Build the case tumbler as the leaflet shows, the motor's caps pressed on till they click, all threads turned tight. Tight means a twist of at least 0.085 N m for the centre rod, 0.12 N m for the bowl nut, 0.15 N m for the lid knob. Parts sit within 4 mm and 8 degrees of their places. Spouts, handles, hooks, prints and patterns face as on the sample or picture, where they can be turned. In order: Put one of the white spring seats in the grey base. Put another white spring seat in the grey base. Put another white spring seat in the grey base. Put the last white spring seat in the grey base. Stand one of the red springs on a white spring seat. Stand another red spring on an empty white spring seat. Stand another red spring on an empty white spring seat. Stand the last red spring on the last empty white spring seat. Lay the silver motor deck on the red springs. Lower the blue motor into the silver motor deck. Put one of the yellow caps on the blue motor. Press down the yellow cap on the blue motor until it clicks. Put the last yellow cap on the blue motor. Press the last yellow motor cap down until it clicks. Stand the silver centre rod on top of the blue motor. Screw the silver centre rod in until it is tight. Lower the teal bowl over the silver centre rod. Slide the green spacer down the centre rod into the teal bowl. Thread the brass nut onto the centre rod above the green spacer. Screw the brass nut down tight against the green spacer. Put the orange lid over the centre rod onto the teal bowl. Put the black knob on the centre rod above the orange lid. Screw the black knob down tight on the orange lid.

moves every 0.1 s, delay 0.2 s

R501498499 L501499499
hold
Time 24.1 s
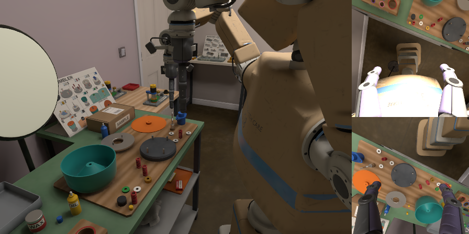C526 R495583464500600500500500400126t500426646i500574647e541500492 L503551387500600500500500600126t500575646i500426647e545486334

hold
L502499498
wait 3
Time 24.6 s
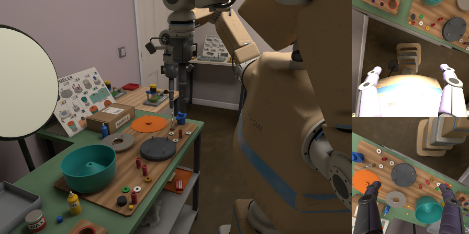C526 R495583464500600500500500400126t500426646i500574647e541500492 L503551387500600500500500600126t500575646i500426647e545486334

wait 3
B500498499
B500493497
B499487494
B498480490
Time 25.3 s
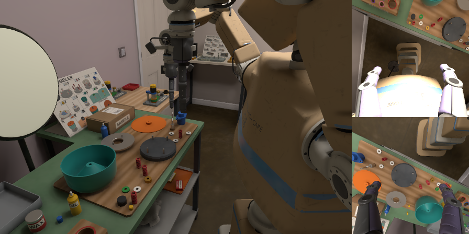C526 R495583465500600500499500400126t500426646i500574647e541500494 L503551388500600500500500600126t500575646i500426647e545486336

B498474487
B498468484
B498462481
B497457479
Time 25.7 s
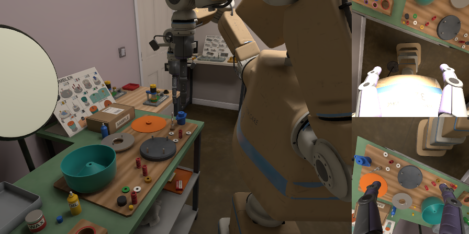C526 R499583480500600500496500400126t500426646i500574647e547500506 L505551402500600500504500600126t500575646i500426647e544486348

B496452477
R502499499 B496448474
B496444472
B495443472
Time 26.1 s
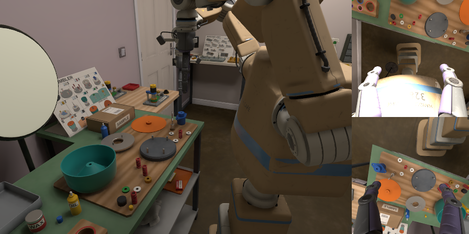C526 R509583505500600500489500401126t500426646i500574647e558500528 L509551427500600500511500599126t500575646i500426647e544486370

B495442472
B495440471
B495439470
B495441471
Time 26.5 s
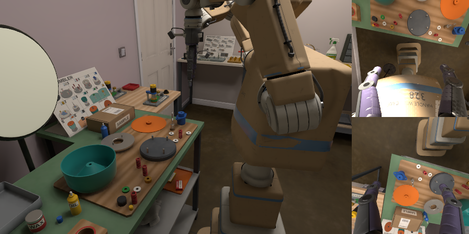C526 R523583536500600500480500402126t500426646i500574647e574500554 L516551458500600500520500598126t500575646i500426647e546486398

B495441471
B495443472
B496446473
B496450475
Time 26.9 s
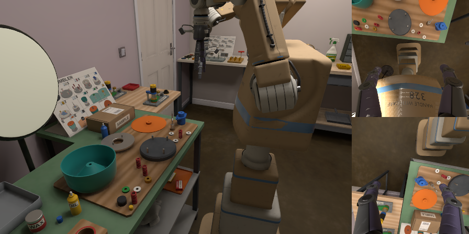C526 R539583565500600500471500404126t500426646i500574647e592500579 L526551489500600500528500596126t500575646i500426647e551486426

B496453477
B497458480
B498464482
B498470485
